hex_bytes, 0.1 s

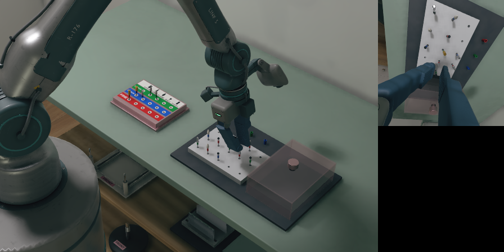R 137 1003 1135, 19 98 -2, 67 -11 73, 15. Camera 1081, 1 64 77, 100 -1 0

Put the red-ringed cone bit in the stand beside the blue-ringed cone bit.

8068027FF800800800D55
